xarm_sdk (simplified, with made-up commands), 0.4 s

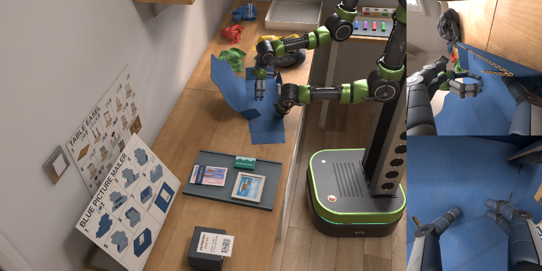R 541 -83 35, 11 45 -88, -13 89 44, 44, tips 0 -33 146, 12 28 146, -12 28 147. L 450 -3 82, 6 -91 -41, 11 42 -90, 100, tips 0 59 146, 12 -58 147, -12 -58 146. Base. Camera 618 1395 1221, 11 -71 -70, -99 -5 -10
right.set_servo_cartesian([541.0, -82.7, 34.8, 153.6, 9.2, -176.3])
right.set_gripper_position(297)
right.move_thumb(0.0, -33.2, 146.1)
right.move_index(11.5, 27.9, 146.4)
right.move_middle(-11.5, 27.9, 146.5)
left.set_servo_cartesian([449.5, -2.5, 82.1, -114.6, 7.3, -179.2])
left.set_gripper_position(675)
left.move_thumb(0.0, 59.4, 145.8)
left.move_index(11.5, -58.1, 146.8)
left.move_middle(-11.5, -57.7, 146.4)
base.move(0.0, 0.0, 0.0)

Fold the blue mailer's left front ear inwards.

right.set_servo_cartesian([539.1, -80.7, 28.0, 152.8, 9.3, -176.3])
right.set_gripper_position(310)
right.move_thumb(0.0, -34.7, 147.1)
right.move_index(11.5, 28.4, 146.3)
right.move_middle(-11.5, 28.0, 146.5)
left.set_servo_cartesian([469.5, 28.1, 84.3, -114.5, 7.2, -173.8])
left.set_gripper_position(668)
left.move_thumb(0.0, 57.7, 145.7)
left.move_index(11.5, -57.5, 146.6)
left.move_middle(-11.5, -58.1, 146.2)
base.move(-0.1, 0.0, 0.0)
